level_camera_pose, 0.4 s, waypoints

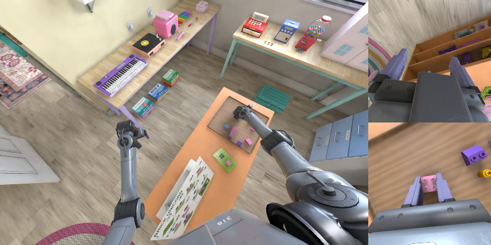R 461 924 474, 37 87 33, 66 0 -75, 31. L -286 772 221, 0 100 0, 92 0 39, 94. Base. Camera 1731, 0 92 40, 100 0 0
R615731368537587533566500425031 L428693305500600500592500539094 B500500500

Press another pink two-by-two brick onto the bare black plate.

R610724357530587540579500439000 L429693305
